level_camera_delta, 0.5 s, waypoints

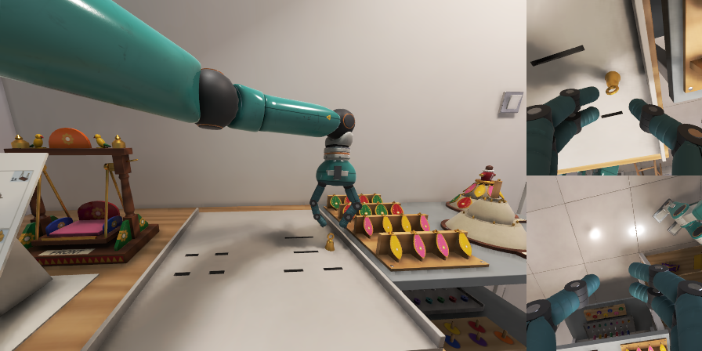R 466 -42 -207, 0 100 2, -100 0 9, 29, tips 0 -24 145, 12 23 146, -12 23 147. L 172 194 402, -5 98 -17, 96 0 -28, 30, tips 0 24 146, 12 -23 147, -12 -23 147. Base. Head 46 11. Camera 286, 0 20 98, 100 0 0

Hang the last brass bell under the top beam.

R500500500500500500501t500500500i500500500m500500500 L500556496500496500499t500500500i500500500m500500500 B500500500 E499500
